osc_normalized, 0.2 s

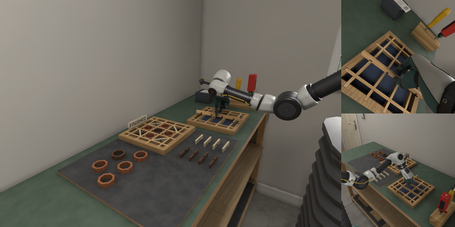R 574 -379 59, 6 15 -99, 4 -99 -15, 3, tips 15 40 124, 21 59 127, 3 57 125, -10 40 66, -21 39 59. Base. Camera 294 650 469, 45 -81 -36, -88 -48 -2

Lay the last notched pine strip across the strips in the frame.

[0.005, -0.022, -0.045, 0.007, -0.009, -0.036, 1.00, 0.000, 0.000, 0.000, 0.000, 0.000, 0.000, 0.000, 0.000, 0.000, 0.000, 0.000, 0.000, 0.000, 0.000, 0.000, 0.000, 0.000, 0.000]
